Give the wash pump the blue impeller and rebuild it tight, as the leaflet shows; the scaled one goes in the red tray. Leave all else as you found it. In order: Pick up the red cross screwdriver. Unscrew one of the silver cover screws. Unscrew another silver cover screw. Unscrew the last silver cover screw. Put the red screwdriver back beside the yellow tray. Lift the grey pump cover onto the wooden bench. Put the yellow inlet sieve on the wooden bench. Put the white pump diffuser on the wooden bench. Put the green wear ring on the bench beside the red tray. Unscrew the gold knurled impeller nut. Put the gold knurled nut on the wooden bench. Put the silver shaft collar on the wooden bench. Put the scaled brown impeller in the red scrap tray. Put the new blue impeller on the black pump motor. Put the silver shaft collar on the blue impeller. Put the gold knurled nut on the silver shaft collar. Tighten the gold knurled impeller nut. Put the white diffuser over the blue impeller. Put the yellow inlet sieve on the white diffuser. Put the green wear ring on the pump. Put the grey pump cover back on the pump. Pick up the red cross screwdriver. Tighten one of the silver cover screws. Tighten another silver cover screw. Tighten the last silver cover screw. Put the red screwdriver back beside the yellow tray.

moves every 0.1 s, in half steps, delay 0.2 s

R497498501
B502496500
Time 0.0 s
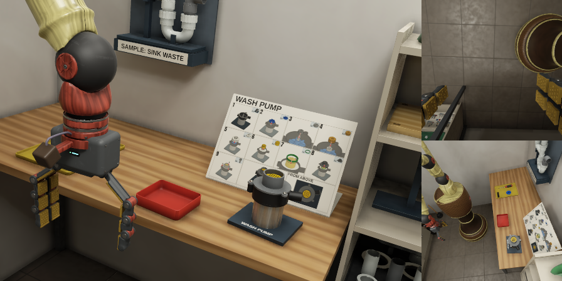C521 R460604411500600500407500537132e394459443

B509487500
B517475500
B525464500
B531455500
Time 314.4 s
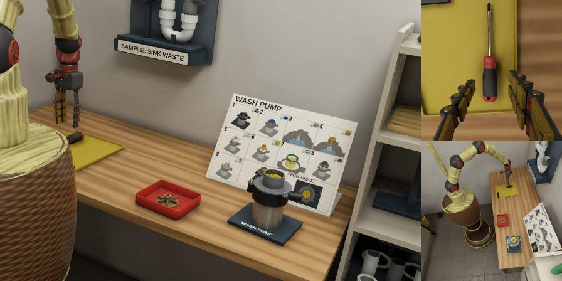C521 R384641643500600500411500546054e387497568

hold
hold
R507508505500502500500
R512524511500504500500
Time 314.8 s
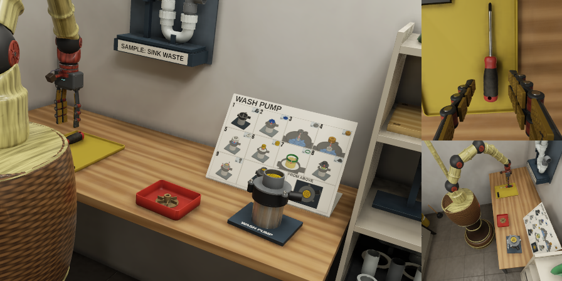C521 R384641642500600500411500546054e387497568

R516540516500506500500
R514546515500508500500
R510548510
R503546502503502499500
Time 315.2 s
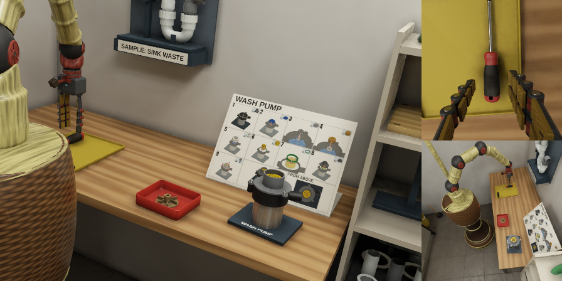C521 R387647645500600499413500549054e388501571

R501538496
R501528496
R501512498
hold
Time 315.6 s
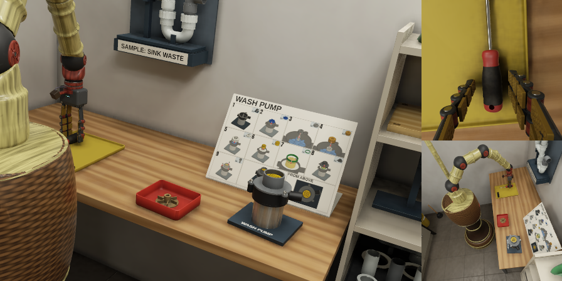C521 R387657646500600500414500550054e389509575

hold
hold
R499496497500500500467
hold
hold
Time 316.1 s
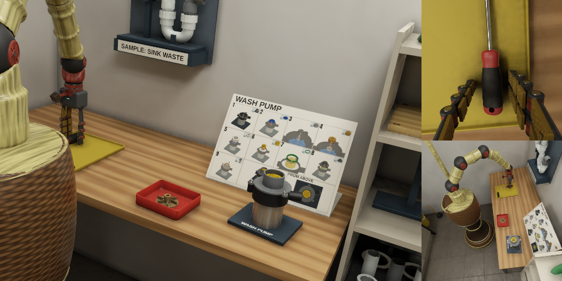C521 R387658646500600500414500550054e389511575

R502496497
hold
hold
hold
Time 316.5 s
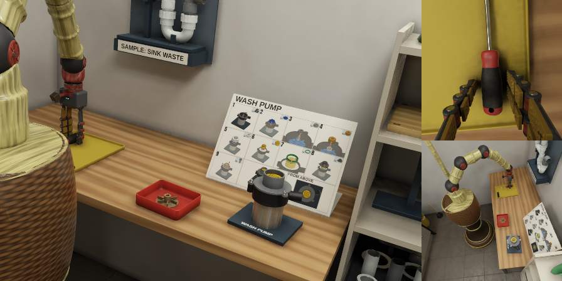C521 R387658646500600500414500550046e389511575

hold
hold
hold
hold
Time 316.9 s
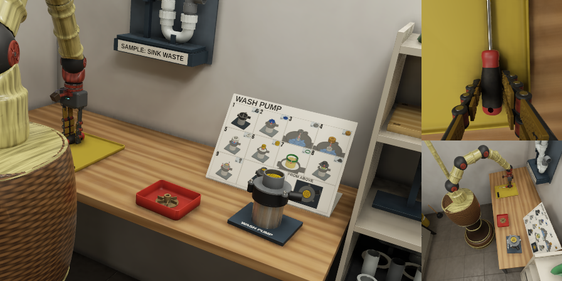C521 R387658646500600500414500550032e389511575

hold
R501494498
R501476498
R501454498
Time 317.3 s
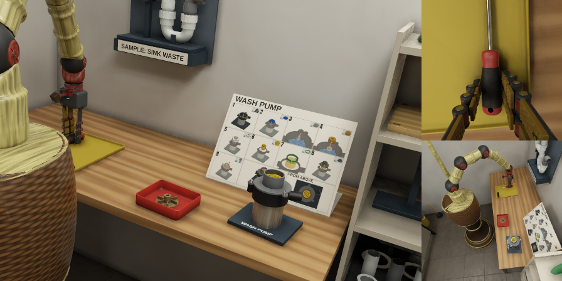C521 R387658646500600500414500550032e389511575

R501432498
R506424495499502497500
R525428481503512485500
R551440465506522470500
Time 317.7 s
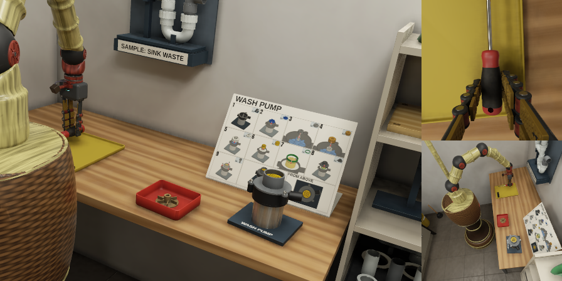C521 R388649646501600500414500550032e389505573

R572456448509532455500
R584466441510538446500
R593470436512544440500
R605466429514548434500
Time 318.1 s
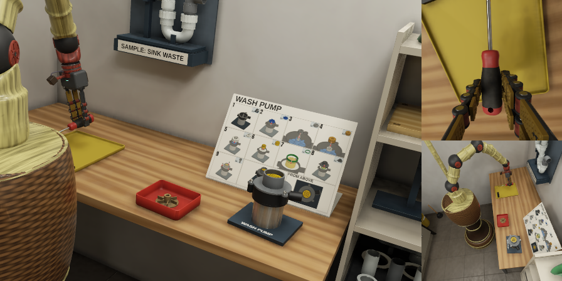C521 R399638639524597503426516565032e387494565

R613462425517552429500
R614458423517552426500
R612458422517552426500
R611460421516552428500
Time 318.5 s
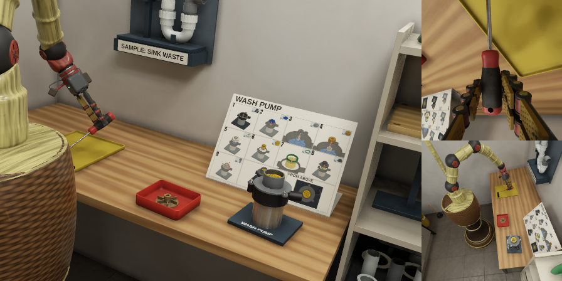C521 R420631624564577497465533588032e383494561

R612462419516552428500
R610460418516552428500
R606462420514550430500
R598464425514548434500
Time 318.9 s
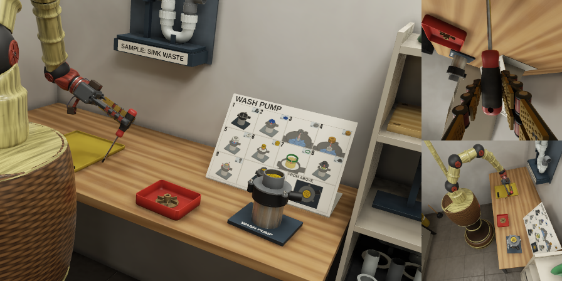C521 R442623608588539474516528595032e384507566

R579478435511540445500
R555496453508528460500
R530514470504516476500
R515524486
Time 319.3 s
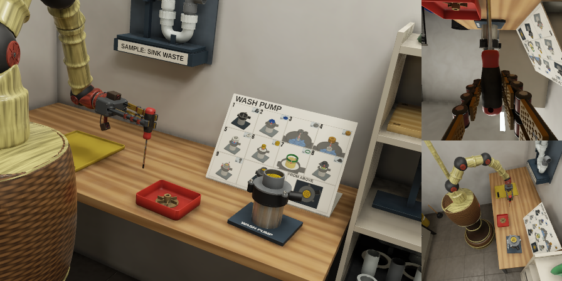C521 R461618595585506448552505585032e396524573

R505522493499502497500
hold
R502502497
R502498497
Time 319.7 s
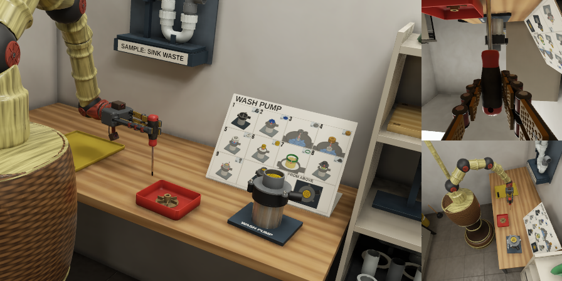C521 R463622592582500443557500582032e401533575

hold
hold
R501496498500498500505
R501500498
R501504496
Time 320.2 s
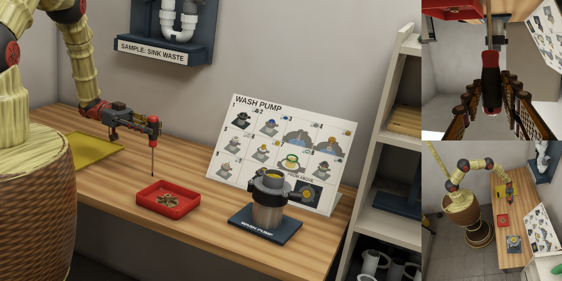C521 R463623592582500443557500582032e401534575

R501508496
R501508498
R501508498
R502508497
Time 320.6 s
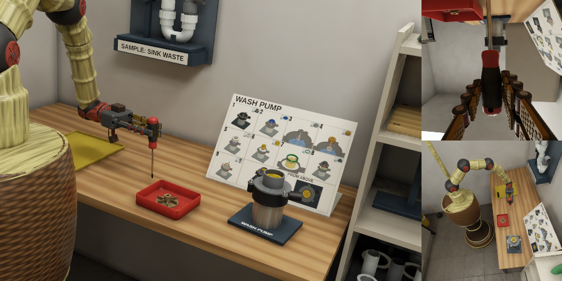C521 R463624592583500444556500583032e400535576

R501496496
hold
hold
hold
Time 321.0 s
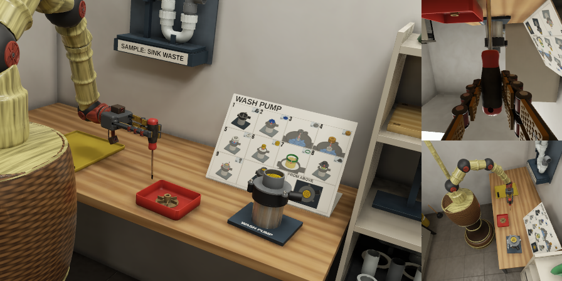C521 R463625592583500444556500583032e401536576

hold
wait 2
R501500498
R501502498503500502500
R502502497513500516500
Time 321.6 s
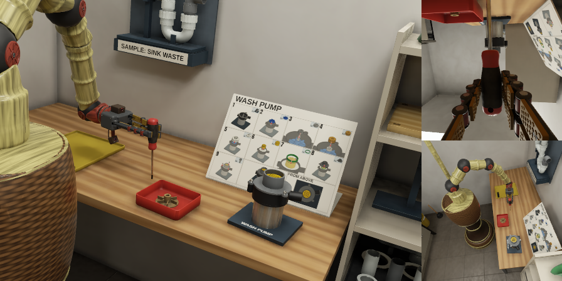C521 R463625592583500444556500583032e400535576

R502502497523500533500
R501502496530502545500
R501504496530502548500
R501504496529502547500
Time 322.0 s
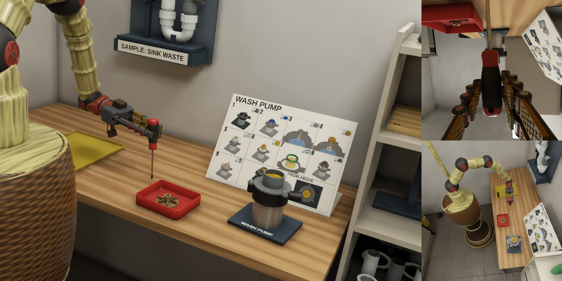C521 R463625592582517445556499583032e401528574

R501504496529502547500
R501506496530502545500
R502508494530500545500
R503510492530500545500
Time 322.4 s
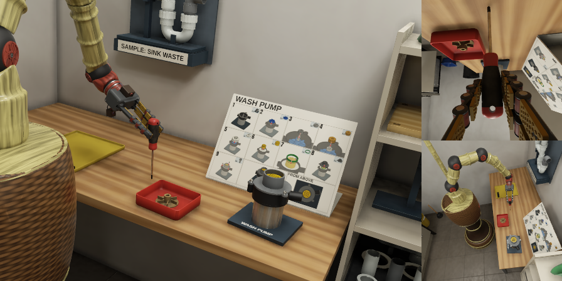C521 R464624592570553452556500583031e404507564

R503512492531502546500
R501514491530502548500
R500514490529500547500
R501516488530500545500
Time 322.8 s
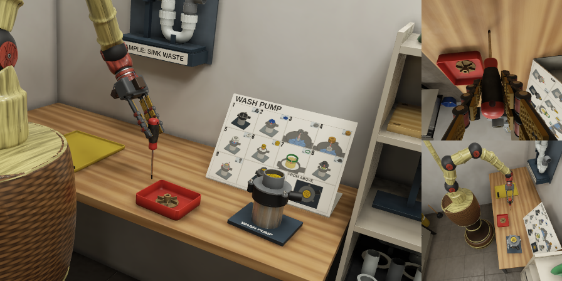C521 R464624592550580466557500583031e411490552

R502516489530500545500
R502516489530502548500
R502518489528502544500
R502516489520500528500
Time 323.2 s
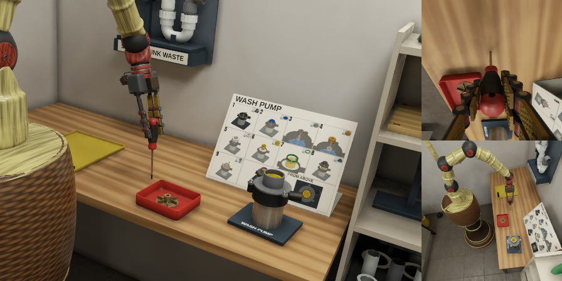C521 R464624592523596485556500583031e418480540

R500516490508500513500
hold
hold
R496516492499500502490
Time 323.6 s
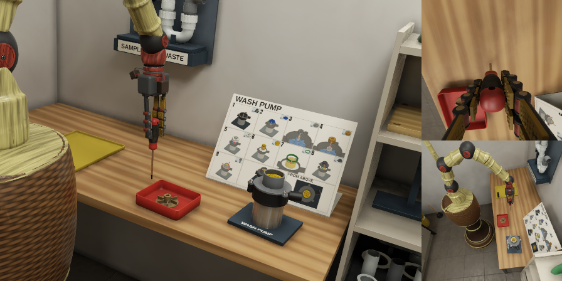C521 R465624592506600496556499583031e425477535

hold
hold
hold
hold
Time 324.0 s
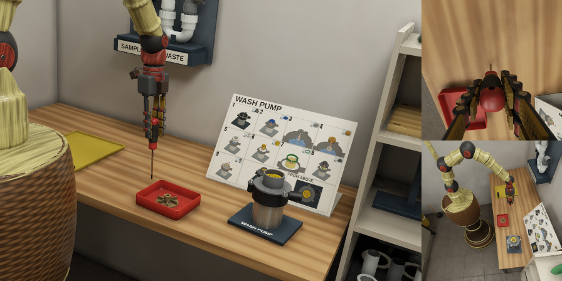C521 R465624592506600496556500583031e425477535

hold
R497512491
R497498491
R501478488499494502500
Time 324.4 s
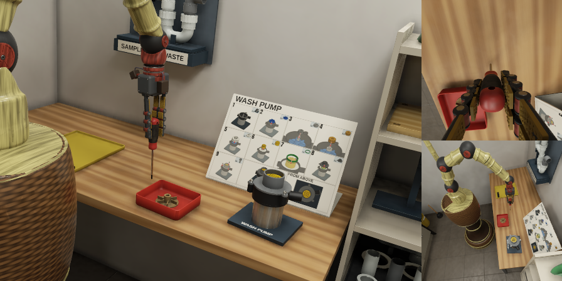C521 R465624592506600496556500583031e425477535

R519456479499472502500
R539442468502446501500
R555448455501422503500
R564458449499408502500
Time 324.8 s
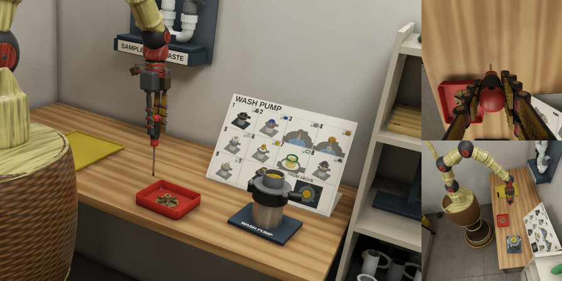C521 R468619589506600497544500590031e424474532

R569464450499402502500
R569466450499402502500
R569464450497402501500
R568462447497400501500
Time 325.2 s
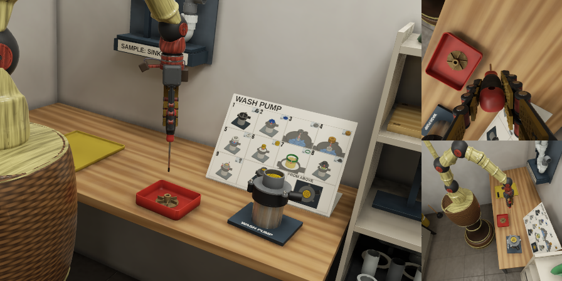C521 R481610579505600501481500598031e428468522

R567462449499400502500
R567462449499400502500
R568464447498400499500
R570462448498398499500
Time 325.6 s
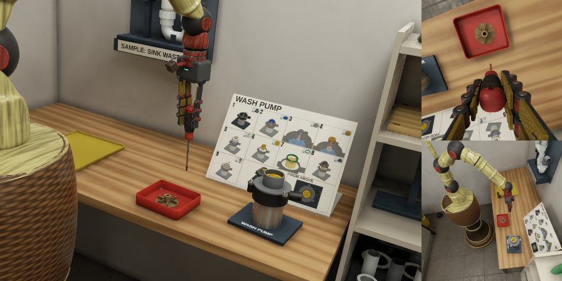C521 R495603569502600503421499562031e433466515

R568462447498396499500
R569462446497396498500
R569462446498396496500
R569462446498396496500
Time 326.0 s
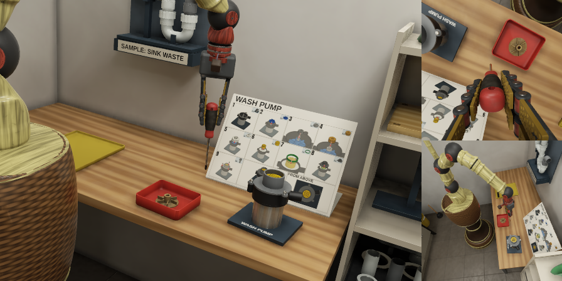C521 R510596558500600504400500493031e438465510

R571462447499396497500
R571462447498396499500
R568462447497398498500
R564464449498400496500
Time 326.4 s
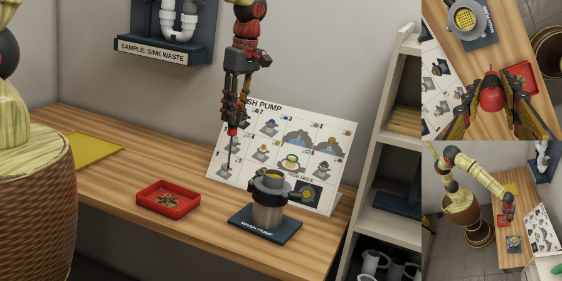C521 R525589546499600502431501427031e444465505

R551468458499418497500
R536476469499440497500
R520484482498466499500
R505492493498486499500
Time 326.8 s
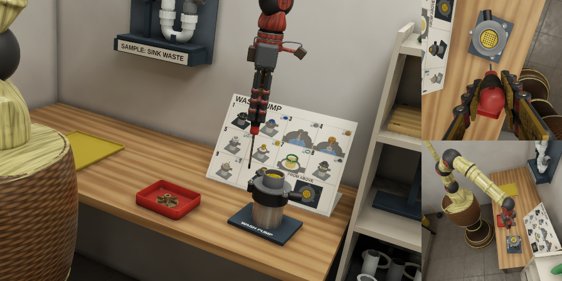C521 R538583536499600501489501401031e450467502

hold
hold
hold
hold
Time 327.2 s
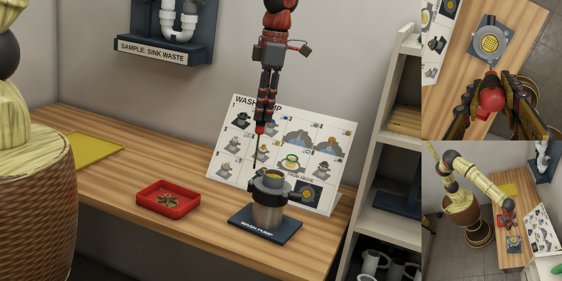C521 R540582535500600500499500400031e451467501

hold
R496496499
R493496500
hold
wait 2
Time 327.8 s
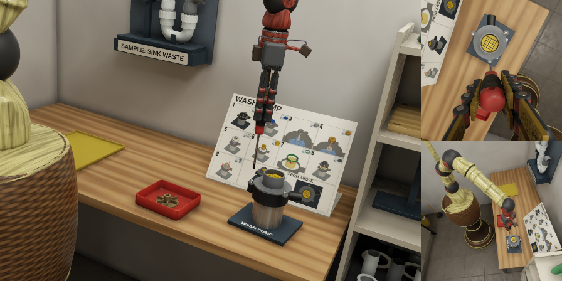C521 R539582535500600500499500400031e451467501

R498516499
R500536500
R497540501
R497526501
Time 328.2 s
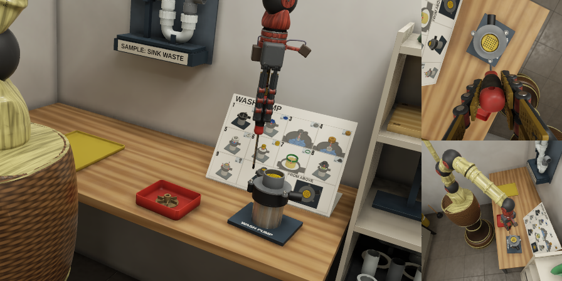C521 R539583535500600500499500400031e451467501

R496514499
R495510497501508498500
R496504499500548500500
R496504502500592500500
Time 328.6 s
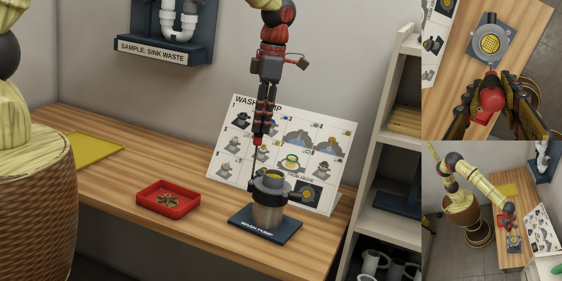C521 R540590536500600500499500400031e454470502

R496504502500616500500
R496504502500620500500
R496504502500622500500
R498504503500622500500
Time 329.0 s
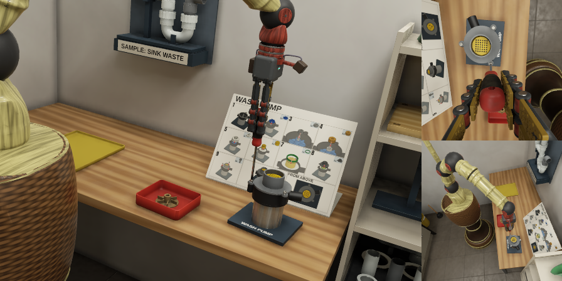C521 R539590536500600500448500415031e454470503

R499504502500622500500
R499504502501622498500
R500504500501622498500
R500504500499622497500
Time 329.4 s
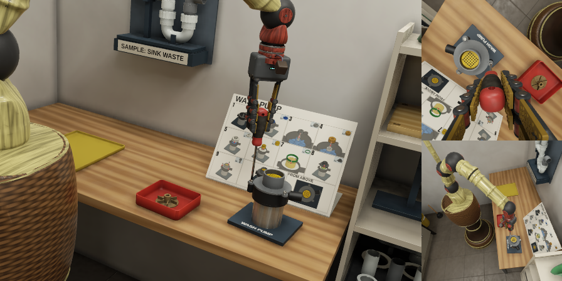C521 R539590537499600500401499485031e454470503

R501504498498622499500
R501504498499622497500
R501504496501622498500
R501504496499622497500
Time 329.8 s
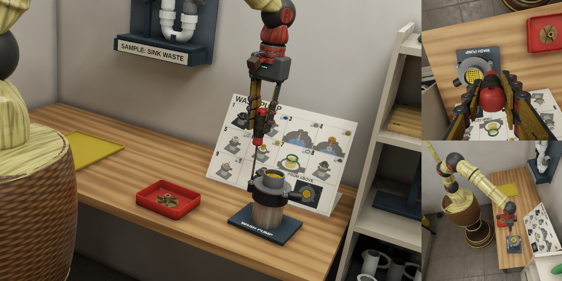C521 R540590537499600500424500565031e455471503

R501504496499622497500
R501504496498622499500
R499504494498622499500
R497504493498622499500
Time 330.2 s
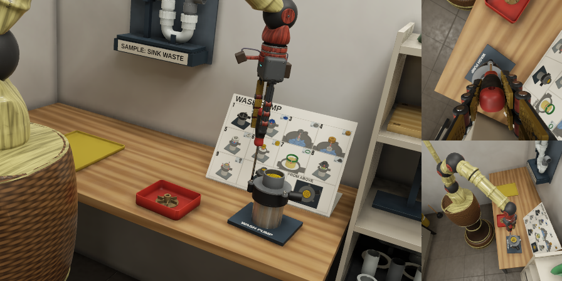C521 R541590537499600500501500600031e455471503

R496504492499622497500
R495504494499622497500
R495504494498622499500
R496504495498616499500
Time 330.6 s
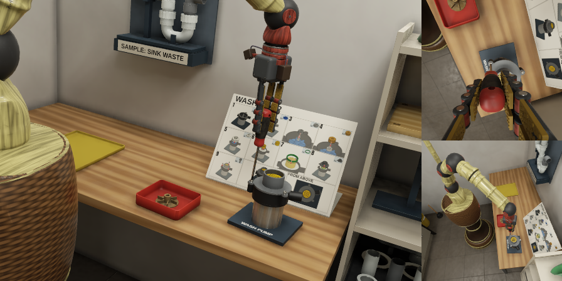C521 R541590536499600500577500564031e456471503

R496502495498574499500
R495502497498530499500
hold
hold
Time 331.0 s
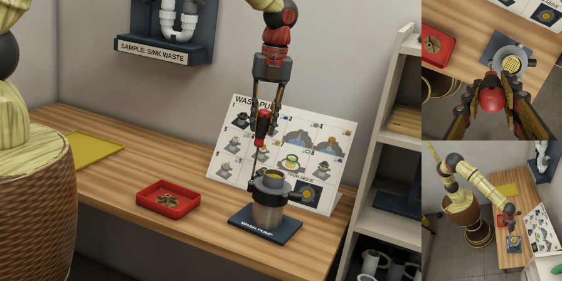C521 R541591536500600500600500495031e455471503

R497496498
R497490498500492500500
R497488501500452500500
R497490501500408500500
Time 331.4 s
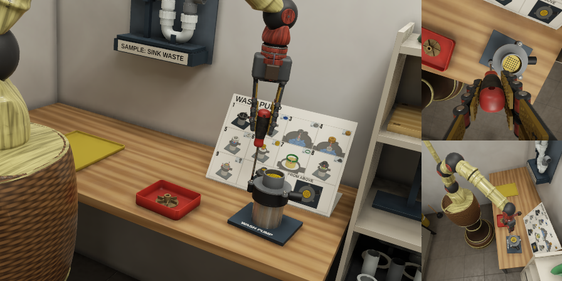C521 R541591536500600500600500492031e455470503

R496494502500384500500
R498496503500380500500
R498494503500380500500
R496496502500380500500
